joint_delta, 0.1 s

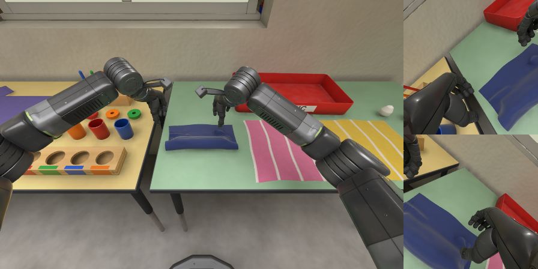R joints 75 22 -59 88 43 -84 48, 608 -62 92, -4 6 -100, 99 12 -3, 54, tips 15 14 124, 21 83 126, 4 84 125, -12 84 122, -28 85 109. L joints 85 37 -71 88 63 -75 42, 606 155 102, -12 -6 -99, -98 14 11, 40, tips 15 -20 125, 21 -74 125, 4 -75 125, -12 -74 121, -28 -76 109. Torso joints 206. Base. Head 0 40. Camera 142 1 511, 68 0 -74, 0 -100 0

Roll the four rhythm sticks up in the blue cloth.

R504497508480535493473487t501514498i500492499m500495499r500494500l500494500 L512466488476519486502493t500497500i500502500m500502500r500502500l500501500
